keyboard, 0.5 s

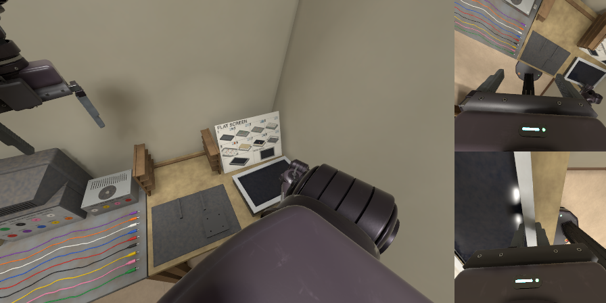R 300 725 367, 0 100 -6, 42 -5 -90, 22. L -331 202 238, 0 100 0, 73 0 68, 110. Base. Head -43 47. Camera 781, 0 73 68, 100 0 0

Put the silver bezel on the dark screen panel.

R> a2 f3 s7 x22
